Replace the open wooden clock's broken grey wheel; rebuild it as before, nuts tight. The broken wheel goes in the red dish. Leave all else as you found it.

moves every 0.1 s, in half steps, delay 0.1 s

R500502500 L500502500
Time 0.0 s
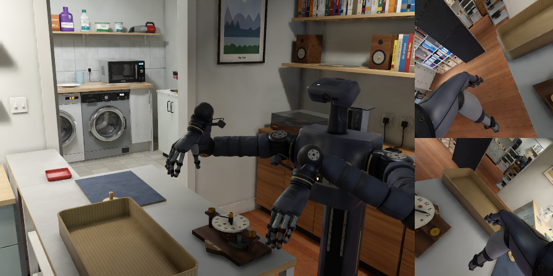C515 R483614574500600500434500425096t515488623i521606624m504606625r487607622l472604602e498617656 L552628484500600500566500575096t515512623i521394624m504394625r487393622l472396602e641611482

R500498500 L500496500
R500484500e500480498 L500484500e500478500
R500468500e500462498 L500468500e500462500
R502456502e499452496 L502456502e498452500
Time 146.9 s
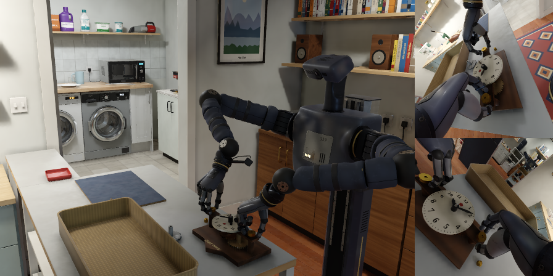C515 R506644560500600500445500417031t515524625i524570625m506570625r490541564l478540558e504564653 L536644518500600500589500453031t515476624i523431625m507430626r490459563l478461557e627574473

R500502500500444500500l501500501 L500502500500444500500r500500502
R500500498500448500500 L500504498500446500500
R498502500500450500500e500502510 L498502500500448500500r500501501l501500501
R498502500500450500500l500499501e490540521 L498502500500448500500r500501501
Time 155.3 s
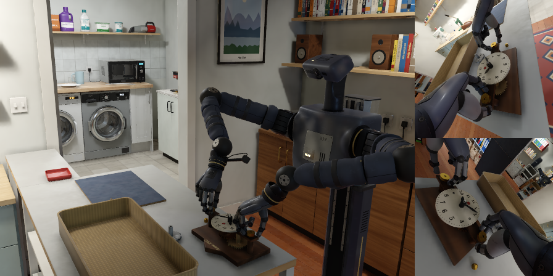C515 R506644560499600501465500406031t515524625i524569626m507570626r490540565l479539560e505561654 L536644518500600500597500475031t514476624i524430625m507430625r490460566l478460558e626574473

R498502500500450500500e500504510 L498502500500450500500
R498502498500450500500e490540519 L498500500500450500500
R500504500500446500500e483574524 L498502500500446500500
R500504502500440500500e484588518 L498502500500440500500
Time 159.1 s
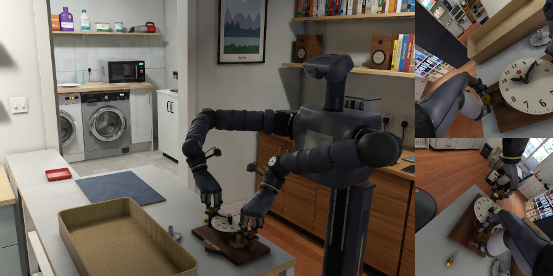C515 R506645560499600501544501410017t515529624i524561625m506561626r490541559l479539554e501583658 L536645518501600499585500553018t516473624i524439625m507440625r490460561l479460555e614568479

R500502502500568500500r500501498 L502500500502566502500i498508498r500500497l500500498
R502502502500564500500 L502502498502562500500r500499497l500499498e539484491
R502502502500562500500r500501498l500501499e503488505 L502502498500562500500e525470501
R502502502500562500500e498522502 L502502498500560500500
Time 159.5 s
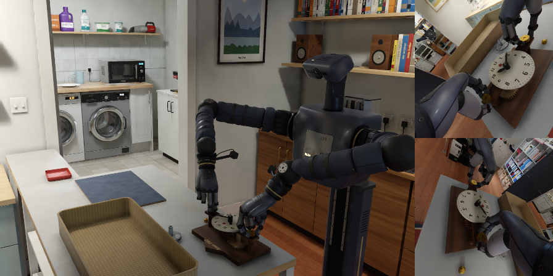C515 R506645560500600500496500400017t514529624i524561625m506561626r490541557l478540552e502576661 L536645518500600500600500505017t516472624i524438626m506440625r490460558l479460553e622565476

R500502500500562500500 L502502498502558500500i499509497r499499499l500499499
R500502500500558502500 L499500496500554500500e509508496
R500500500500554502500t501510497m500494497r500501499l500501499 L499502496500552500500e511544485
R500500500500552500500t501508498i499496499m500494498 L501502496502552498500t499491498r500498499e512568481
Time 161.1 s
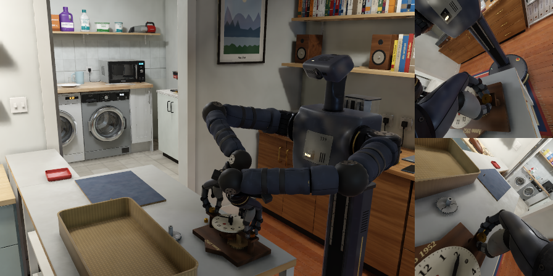C515 R506645560499600500428500570018t514528624i524560625m506561626r490543556l478542551e508571615 L536645518499600500439500421018t514472624i524439626m506440625r490457556l478458551e594589488

Rt503513497l500500499
Rt502511497i499496499m500495498 Li499505498l500500501
R502500502t501505499i499498499m500498499l500500501e502486502 L500502498t500497500i500502500m500501500l500500501
R504500501500496500500t500499500i500501500m500501500l500500501e506478499 L499502496500498500500t500501500i500499500m500499500l500500499
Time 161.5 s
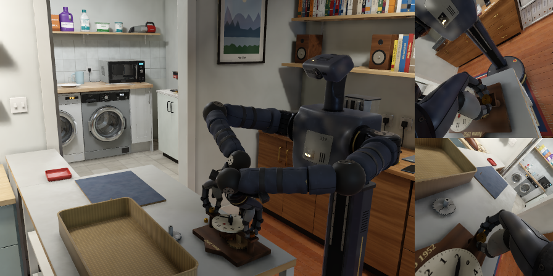C515 R506645560500600500429499570018t514528625i524560625m506561626r490543556l478542551e508571614 L536645518500600500438500422018t514473625i523439625m506440625r490457556l478458551e593589488

R504502499500464500500t500498500i500502500m500502500e503464514 L501502496500464500500t500502500i500498500m500498500l500500499
R502502500500422498500t500497500i500503500m500503500 L502502498498422500500t500503500i500497500m500497500
R502500500500400500500t499496500i500504500m500504500 L502502500500400500500t500504500i500497500m500497500e580496447
R500502500500396500500t500496500i500506500m500507500r500498503l501498502 L500502500502394502500t501503500i500494500m500493500r500502504l501500501
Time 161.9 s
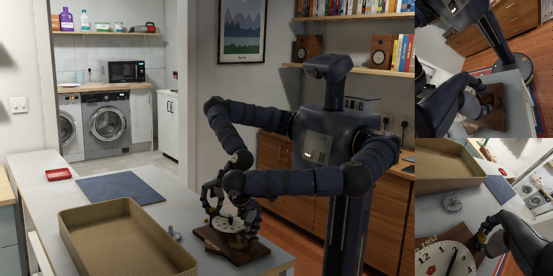C515 R506645560500600500407500538024t514525625i524563625m506564626r490543556l478542551e507565622 L536645517500600499471499404025t514475625i524436626m506436626r490457556l477458550e604589481

R498502500500396500500t501499499i500505500r500497504l500499502e480488586 L498502500500392502500t501501500m500493499r500501503l501502505
R500500500500396500500t501501500r500498506l501498506 L498500500500394500500t501499500r500502507l501501504
R502502502500406500500m500501499e489494589 L498502500502404502500m500498500l501501506
R500504502498418498500l500500503 L500502502502416502500m500501501r500500504e552458486
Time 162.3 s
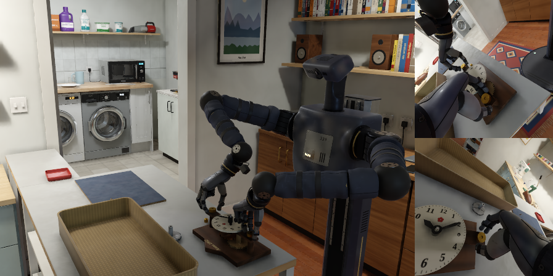C515 R506644560499600501408500461031t515523624i524569625m506570626r490540562l479539556e503564640 L536645517501600499548499413032t515477625i524430626m506429625r490459562l478460555e621585474

R498502500498426498500r500500502l500500502 L500502500500424502500r500500502l500501504
R498502500500432500500i500501500r500500502 L500502500500432502500m500501500r500500502l500500502
R498502500500436500500r500500502e505490540 L500502502502436500500l500500501
R500504500500438498500r500500502l500500501 L500502502502438500500e503474503
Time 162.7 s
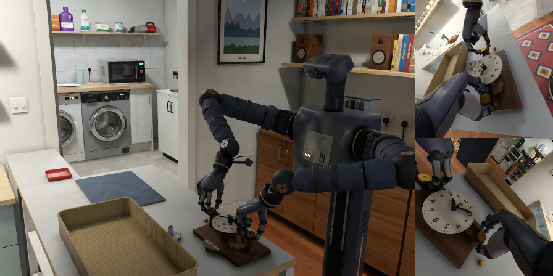C515 R506645560500600501443500418031t515524625i524569625m506570625r490540564l479539559e503564653 L536645517500600500587500451031t515476625i524430626m506430626r490459565l478461559e626575473

R500502500500442500500 L500502502500442500500e502504500
R500502500500448500500 L500502500500446500500e503524495
R498500498500450500500e501498506 L500502498500448500500
R498502498500450500500e492532518 L498502498500448500500
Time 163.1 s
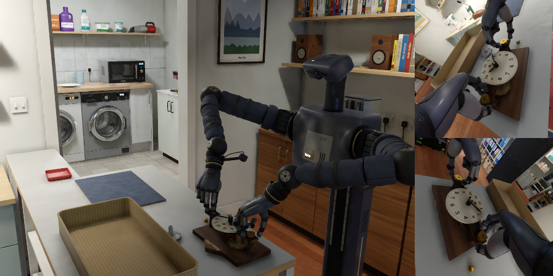C515 R506644560500600501482501402031t515524625i524570625m506570625r490540566l478539560e504561655 L536645517500600500600500492031t515476625i524430626m506430625r490459566l478461559e626578473

R500504500500448500500e485566526 L498500500500446500500
R500504502500442500500e484584522 L498502502500442500500
R500502502500438500500e487586507 L498502500500438500500
R500502500500432500500e490588494 L500502500500434500500
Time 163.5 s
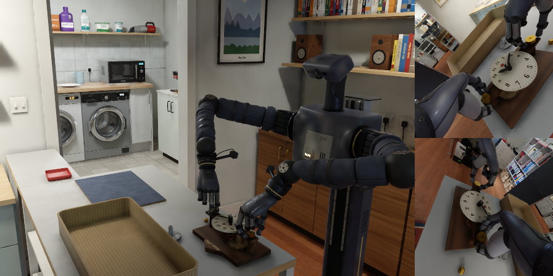C515 R506644560500600501523501403031t515524625i524570625m506570625r490540566l478539560e501578658 L536645517500600500594500534031t515476625i524430626m506430625r490459566l478461559e619578475

R500504500500416500500 L500504500500418500500
R500504500500402500500 L500504500500402498500
R500502498498396500500 L498502500500396498500
R500502500500394500500 L500502500500396498500e417504551
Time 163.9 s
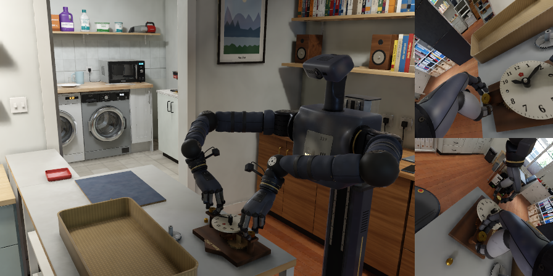C515 R506645560500600500578500437031t515524625i524570625m506570625r490540566l478539560e500590646 L536645517500600500553500584031t515476625i524430626m506430625r490459566l478461559e602581482

R500502500500394502500 L502504502500396498500e425464558
R502502500500404502500e512488407 L502502500500406500500e437442559
R500500500502444502500 L500500500500444500500
R500500500502482502500 L498500500500480500500
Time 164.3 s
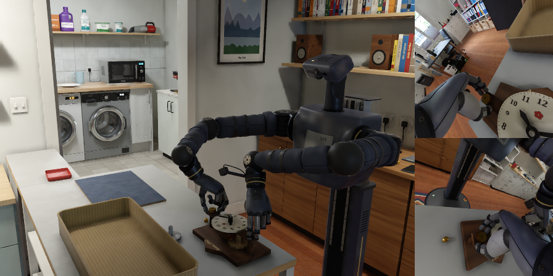C515 R507645560501600499600499505031t515524625i524570625m506570625r490540566l478539560e502590629 L536645517499600500486500599032t512477625i524430626m506430625r490459566l478461559e590574493

R500502500
hold
Rt500506499i500496500m501496500 Lt500494500i500507500m501505500e500488502
R498504500t500506499 L498502500
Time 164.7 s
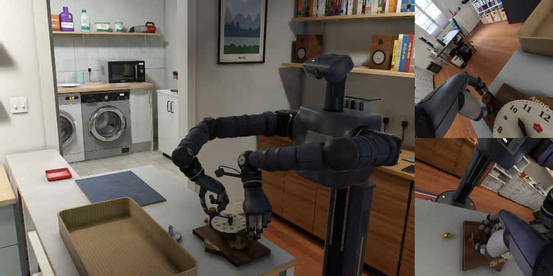C515 R506644560500600500600500508031t515524625i524570625m506570625r490540566l478539560e502590628 L536645517500600500482500598031t515476625i524430626m506430625r490459566l478461559e589574493

Rt500505500i500496500m500496500 Lt500494500i500507500m500505500e497482507
Rt500503500i500496500m500495500 Lt500497500i500507500m500505500e499478506
Rt500498500i500496500 Lt501500500i500502500m500505500
Ri500496500m500501500 L500502500t501497500i500504499m500501500
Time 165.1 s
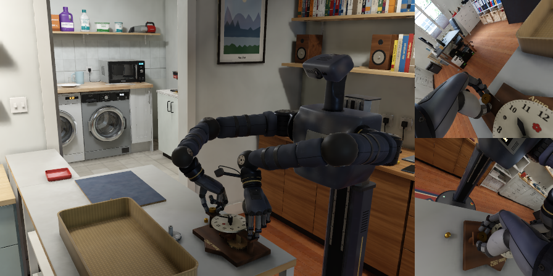C515 R506645560500600500600500508021t515529624i524564625m506565626r490540566l478539560e502590628 L536644517500600500482500598020t514472625i524437627m507437626r490459566l478461559e589571494

Ri500496500 Lt501490497i499507497m500503498e500490502
Rt500501500i499500500m500498499 Lt501483495i498510497m499505497r500500497l501500497
R498504500500510500500t501508499i499498499m500494499r500500499l501500499 L498502500500510500500t502480493i498511496m499508496
R498504500500548500500t501514497i498494498m499492498r500500497l501500497 L498502500500548500500t503481494i498512496r500500497
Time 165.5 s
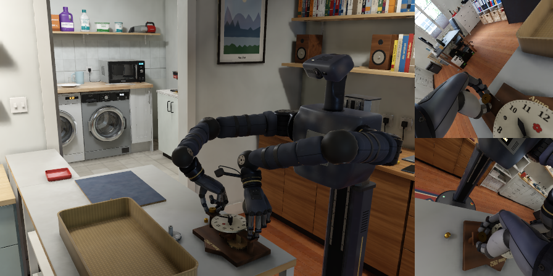C515 R506645560500600500600500507021t515528624i524563626m507565625r490540566l478539560e502590629 L536645517500600500483500598018t514470624i524438626m506438625r490459564l479461558e589570494

R498502500498586502500t502516495i499492497m499490496e486492583 L500502500500586500500t502487496i499510497m500505498r500500497l501500498
R498502500498602500500r500500497l501500497 L500500500500602500500m500504499l500500498
R498502500498606500500t501514496i498491498r500500497 L500500500500604500500t503486496r500500497l500500498
R498502498500604500500r500500497l500500498e502476590 L498502500500602500500t503484496i498511497m500506498l500500498e579490449
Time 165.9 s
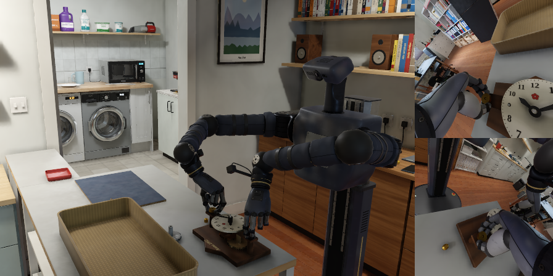C515 R506645560499600501585501447017t515531624i524562625m506564625r490540562l479539556e500589648 L536645517500600500545500589017t514470624i525438626m506438625r490460561l479461555e602568485

R500502500498600498500m500491497r500500497l500500498e506462574 L500502500500598500500t502485496i498510497m500505498r500499497l500499498
R500502500498586498500i499492497r500500497l500500498e507450552 L500502500500584502500l500499498
R500502500498572500500 L500502500500572502500t502484496i497511497
R500502500500566500500t503515495r499501498l500501498 L500502500502566500500t502481494i497512496m500506497r500499498l500499499
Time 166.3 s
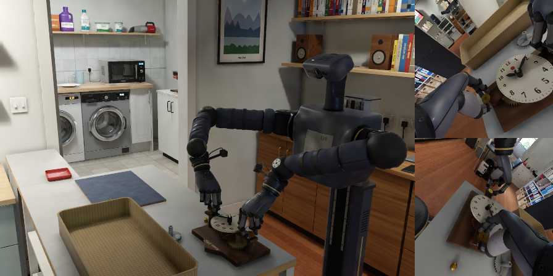C515 R506645560500600500530501405017t514530624i524561625m506563625r491540559l479539553e501580659 L535645517500600500592500540017t515470625i525438626m506438625r490459557l479460552e617568477

R500502502500564500500t502511497i499495499m500494498 L500502500502564500500l500499499e541490489
R500502502500562500500i499496499e503486503 L502502500500562500500r499499499
R502502502500562500500t502512496i498494498m500493497r500501499l500501499 L502502502500560500500t502483495m500505498r499499499
R500502500500562500500t502513496i498493498m500492497 L500502500500560500500m500506498
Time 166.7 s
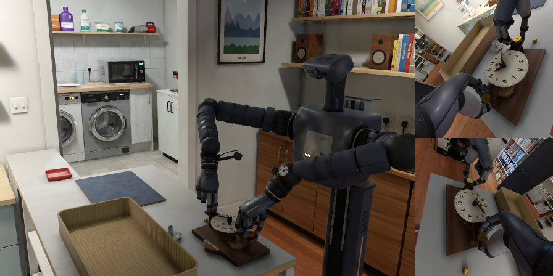C515 R506645560500600500483500401017t514531624i524562625m506564625r490541557l479540552e502576660 L536645517500600500600500493017t515470624i524437626m506438625r490458556l478459551e623566476

R500502500500560500500t502515495i498492497m500490496r500501499l500501499 L500502500500558500500t502482495i498513496e509516494
R500502500498558500500t502510498i499495499m500493498r500502499 L500502498500556500500t501484495i498512496e511550485
R500500498500556500500 L500502498500554500500t501485495i498511496m499505498e509566484
R500502500500560500500i499495498 L502502500500562500500t501486496m499504498
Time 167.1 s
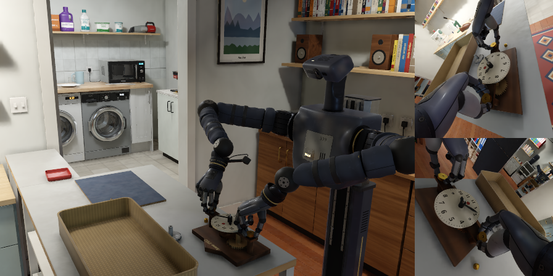C515 R506645560500600500442500418018t515530624i524562625m506563625r490543556l478542551e501577655 L535645517500600500587500452017t515470625i524438626m507438625r490457556l478458551e625575473

R500502500500570500500t501511497 L502502500500572500500t501484495m500505498
R500502500500578500500 L500502500500578500500t501483494i498514495m500507497
R500502500500588500500e502502418 L502502500498588500500i498514496
R500502500500598500500t501513496i499494498m500493497 L502502500498600500500t501485496i498512497m500506498e428522526
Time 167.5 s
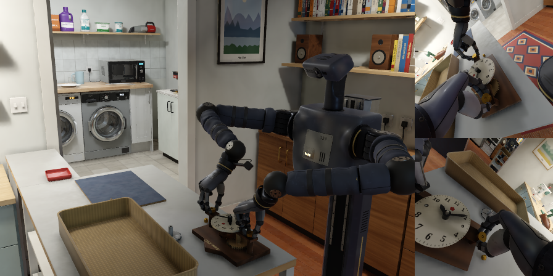C515 R506645560500600500408500461018t515530624i524562625m506563626r490543556l478542551e501579641 L535645517500600500549500413017t515469624i525437626m506438625r490457556l478458551e618585475

R500502500500604500500t502514495i498493498m500492496 L502502500500606498500t501487497m500505498
R500502500502606500500t502516495i498492498m500491496e519492410 L502502498500606498500t502488497i497511497e412506544
R500502502502604500500t502513496i499494498m500493497e529452411 L502502500498604500500
R502502502500600500500t502512497i499495499m500494498e535438420 L502502498498600500500t502486496i498512496
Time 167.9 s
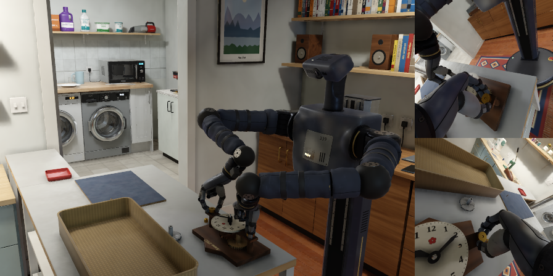C515 R506645559500600500407500538017t514530624i524561625m506563625r490543556l478542551e505576621 L535645517500600501473501404017t515470625i524437627m507438625r490457556l478458551e599588484

R500500502500566500500t503511497i499496499e526458451 L502502498500566498500t501487496i499511496m500504498
L502500500500524498500t500485496i498512496m500505498
R500500500500504500500t505513497 L502500500498504500500t500483495i498512496
Rt505515496i499496498m499493497 Lt501481494i498513496m500505498
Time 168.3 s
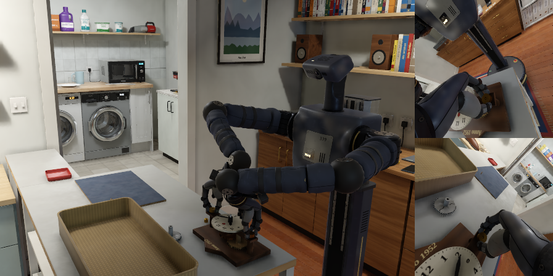C515 R506645560500600500429500570018t513529624i524560625m507563625r490543556l478542551e508571614 L535645517500600501438501421017t515470625i524438626m506438625r490457556l478458551e593588489

Rt504513497i499496499m499494498 Lt501485496i498510497
Rt502504499i500498500m500498499e502490500 Lt500494499i499504499m500502499
Rt500499500i500501500m501501500 Lt500501500i500499500m500499500
Rt500498500i500502500m501502500e505482497 Lt500502500i500498500m500498500
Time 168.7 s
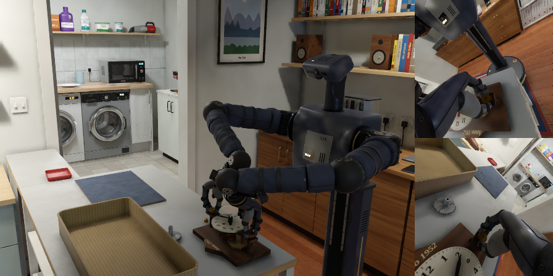C515 R506645559500600500429500570019t512529624i524561625m506564625r490543556l478542551e508570614 L535645517500600500438500422019t515471625i524437626m507438625r490457556l478458551e593587489

Rt500497500i500503500m500503500 L502502500t500503500i500497500m500497500
R500502500t500496500i500504500m500504500e505484497 Lt500504500i500496500m500496500
R500502502t501494500i500508500m500506500r500499502l500499501e504488499 L500500500t501509499i500489499m500489500r500502503l500501501
R500486502t502497500r500498506l501498505 L500486500t501507499m500491500r500502506l501502505
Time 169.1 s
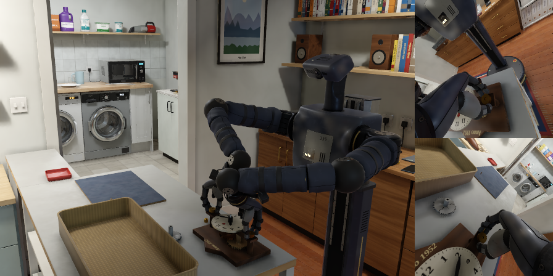C515 R506645560500600500429500570027t512524624i524565625m507568625r490543556l478542551e509567614 L536645517500600500438500421027t515475625i524433626m507433625r490458556l478459551e593587489

R500468500500498500500i500505500r500499504l500499504 L498468502i500494499r500501504l500501504
R499464504500488500500t502500500l500499503 L491462504500486500500t500501500i500499500r500499505
R498474511500474500500r500498504l501498503 L477466507500468500500r500500505l500500502
R494488520500454500500 L460480513500448500500e502488500
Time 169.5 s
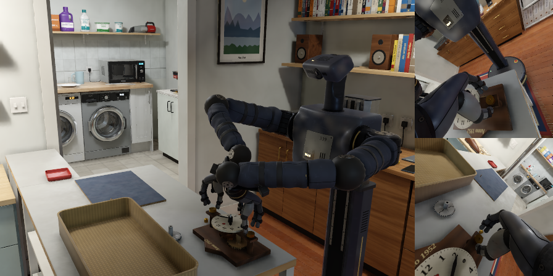C515 R506638560500600500424500565034t515522624i524571625m507571625r490541561l478540555e509563618 L534638518500600500444500417041t515481624i524425625m507426625r490459562l478460555e593585488

R492500526500436500500l501499502 L447496518500432500500e502488500
R489506531500428500500r500500502l500500501 L441502519500424500500l501500502
R489506531500428500500 L438500518500422500500r500500501
R492506528500428500500l500501501 L438500518500420502500
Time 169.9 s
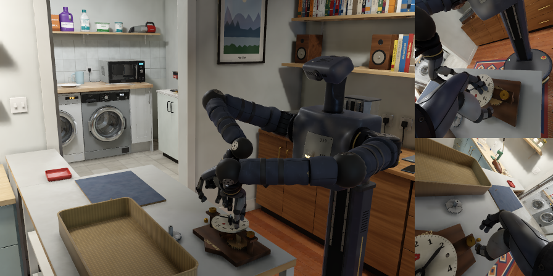C515 R504638566500600500402500522035t515522624i524571625m507571625r490539565l479538558e505561634 L522636521501600500493500400041t515481624i524425626m507426625r490459565l478460558e594584488

R492512526500428500500r500501501e488502593 L440504517500420502500l500500501e510484492
R492516526500428500500l500501501e493506596 L443504519500422502500e507474496
R492526526500430500500e499516595 L443504519498422502500l500501501e504468499
R492550526500438500500e500532580 L451506517498422502500e503460503
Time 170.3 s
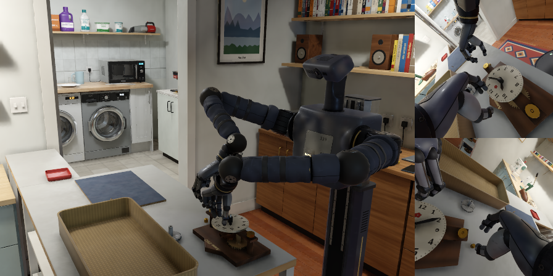C515 R502640572500600500405500467035t515522624i524571625m507571625r490540566l479539559e504564655 L509636525501600500551500414041t515481624i524425626m507426625r490459566l478460559e595579487

R491574525500450500500e498550562 L456506516500422502500e496446511
R494570518500466500500e497550544 L446518516500420502500e475438534
R496552511498478500500e498542529 L431530522500422500500e449434567
R497528505e500528516 L430540524500426500500
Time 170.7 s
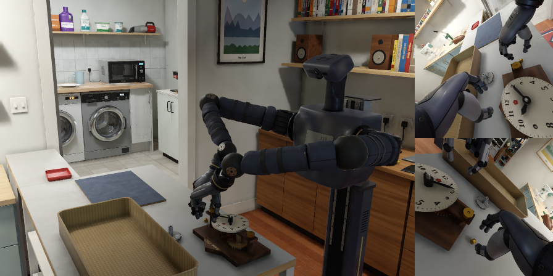C515 R500654576500600500422500438035t515522624i524571625m507571625r490540566l479539559e503574665 L497639529501600500591499458041t515481624i524425626m507426625r490459566l478461560e589568495

R498510502500498500500e500516508 L435548521498428500500
Re501508506 L450542515498440502500e443476591
L465530510498456502500e462500560
L482518502498476502500
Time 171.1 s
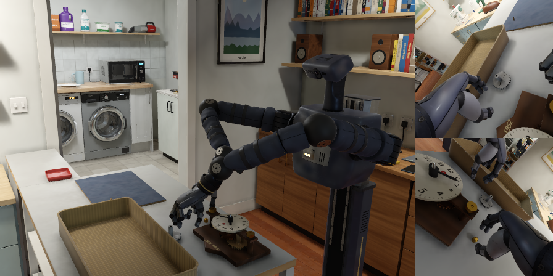C515 R500656577500600500424500435035t515522624i524571625m507571625r490540566l479539559e503577666 L484647533501600501600499505041t515481624i524425626m507426625r490459566l478461560e576563513

L494508499498492500500
L500502500
hold
hold
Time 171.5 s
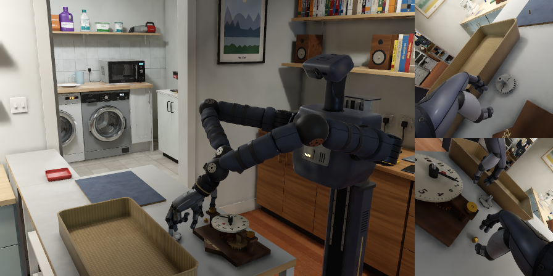C515 R500656577500600500424500436035t515522624i524571625m507571625r490540566l479539559e503577666 L483648533500600500599500512041t515481624i524425626m507426625r490459566l478461560e575563515

hold
R500508500t500504500i499496500m500495500 L489502513500502500500e496512501
R502516502 L474502530500504500500e489532505
R502524502t500504500i500496500m500494500 L459504544500508500500e480552513
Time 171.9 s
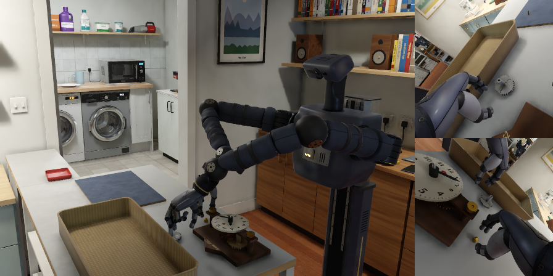C515 R500657577500600500423500436028t515525624i523568625m507568626r490540566l479539559e503578666 L480648536500600500599500510041t515481624i524425626m507426625r490459566l478461560e574567516

R502528502t500503500i500496500m500494500 L452502550500510502500e476558522
R502526502t500503500i500496500m500494500 L460502542500508502500e481550523
R502524500t500503500i500496500m500494499 L472502529500504500500e486538522
R502516500t500504500i500496500m500494499 L487502513500502500500e492524510
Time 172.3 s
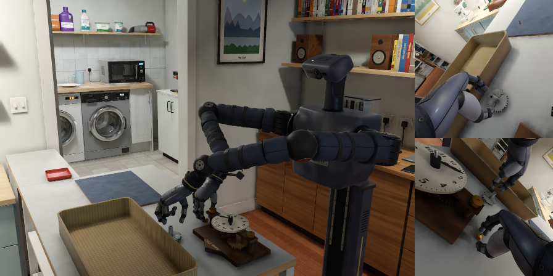C515 R501662577500600500423500436019t515528624i524564625m507560625r490540566l479539559e502580664 L472648545500600500600500505041t515481624i524425626m507426625r490459566l478461560e569579521

R500510500t500504500i500496500m500495500 L497502505e500512498
R500506500t500504500i500495500m500496500 Le503506493
Rt500504500i500495500m500495500
Rt500502500i500495500m500497500
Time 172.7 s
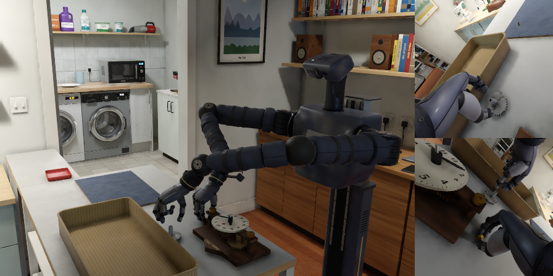C515 R501663577500600500423500436010t515531625i524558625m507555625r490540566l479539559e502581664 L471648546500600500600500504041t515481624i524425626m507426625r490459566l478461560e569581520

Rt500499500i500495500m499500500
Rt500502500i500498500m499499500
Rt500507498i499499499m499496498r500500499
Rt501512497i499497498m500494498r500500497l501500497 L500502500t500496500i500505500m500504500
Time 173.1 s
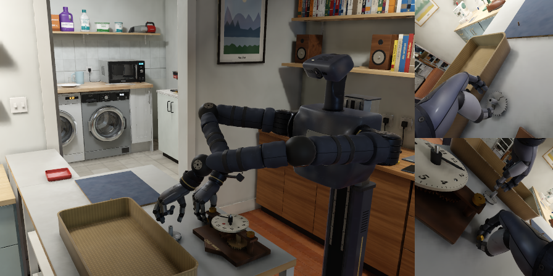C515 R501663577500600500423500436009t515531625i524556626m506554626r490540566l479539559e502581664 L471648546500600500600500504041t515481624i524425626m507426625r490459566l478461560e569581520

Rm500496498 L500508500t500495500i500506500
Rr500500497 L498514500i500506500m500504500e502514498
Rm500496498r500500497l500500498 L498520500t500496500i500506500m500504500e503524495
Rl500500498 L500526498t500496500i500506500m500504500
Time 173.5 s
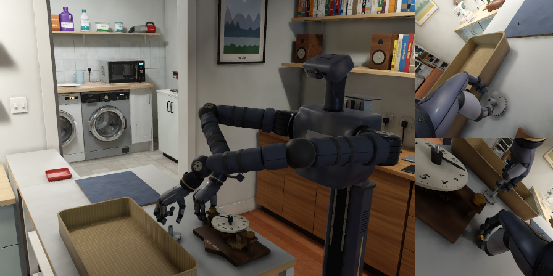C515 R501663577500600500423500436007t515532624i524556625m506553625r491540562l479539556e502581664 L471650546500600500600500504029t515476624i524433626m507431625r490459566l478461560e569584520

Rr500500497l500501498 L500528498i500506500m500504500
Ri499496499l501501498e500498500 L498528500498500500500t500496500i500506500m500505500e500520500
Rr500500497l500501498 L500526500t500496500i500506500m500505500e498524500
L500520500t500496500i500506500m500505500e500516500
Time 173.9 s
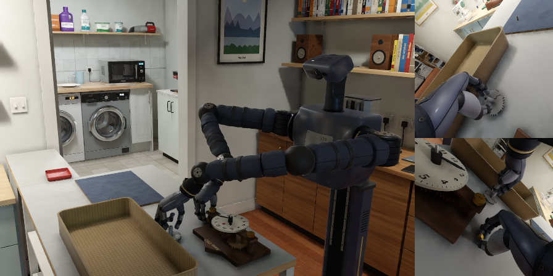C515 R501663577500600500423500436007t515533624i524556625m507553625r491540559l479540553e502581664 L471656546500600500600500504018t516471624i524441626m507437625r490459566l478461560e569589520

Ri499495498r499501498l500501498 L500514500t499496500i500506499m500505500e503512497
L500510500t499496500i500507499m500505500e502510498
Lt500496500m500505500e500508498
Rr500501499l500501499 Lm500502500
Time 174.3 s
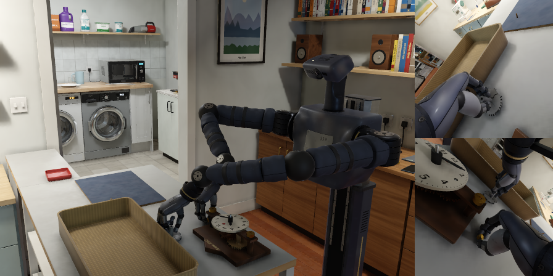C515 R501663577500600500423500436007t515533624i524556625m507553625r490541557l479541552e502581664 L471658546500600500600500504008t515468625i524448625m507442626r490459566l478461560e569592520

Lt500496499i499500500m500501499r500500499
Lt501491497i499501499m499503498r500500497l501499498
Rr500502499 Li499502499
Lt500492498i499504499m500506498r500500497l501499497
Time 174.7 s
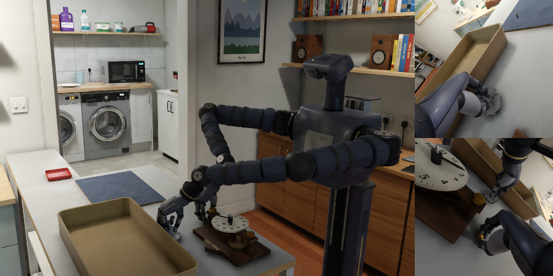C515 R501663577500600500423500436007t515533624i524556625m507553625r490542556l478542551e502581664 L471658546500600500600500504005t515465624i524448625m506442625r490459564l479460558e569593520

Lr500500497
R500500500 L500498500l500500498e503504495
R500492498 L502492500r500500497l500500498e506502490
R501468496 L511480493e511494477
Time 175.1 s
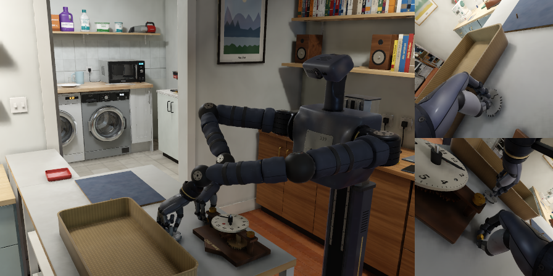C515 R501663577500600500423500436007t515533624i524556625m507553625r490543556l478542551e502581664 L471657546500600500600500504005t515466624i523449625m507442626r490459561l479460555e570593519

R505444495 L521464483500496500500r500499497l500499498e520490461
R508424490 L540454467500490500500e532486440
R510414481 L557452454500488500500m499506497r500499497l500499498e543470425
R520418463500498500500 L568450448502486500500e552458421
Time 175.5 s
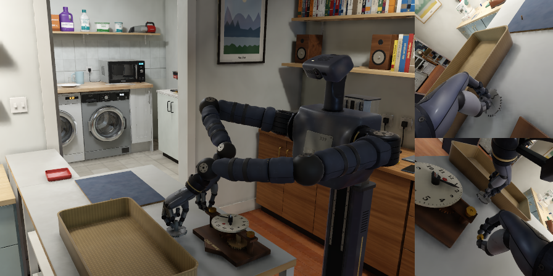C515 R502647575500600500423500436007t515533624i524556625m507553625r490543556l478542551e504572665 L479648539500600499599500510005t515466624i523449625m507442626r490459558l478459553e576590507

R530432444500496500500 L573448443502484500500e559454425
R537454428500496500500 L575448442500484500500r500499499l500499499
R541472419500496500500 L577452442500484498500
R544478414500496500500e504472407 L577456440500486498500
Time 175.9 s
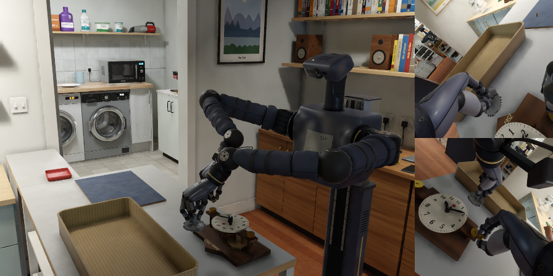C515 R510635560500600500425500433007t515533624i524556625m507553625r490543556l478542551e503565650 L496636527499600500597501522005t515466624i523449625m506443625r490458556l478458551e590582491

R545482416500496500500e510474408 L580464437502486498500
R543488419500496500500e513484413 L584474436502482498500
R539498426500496500500e513494421 L586482436500478498500
R526510451e510502444 L584490434500478498500
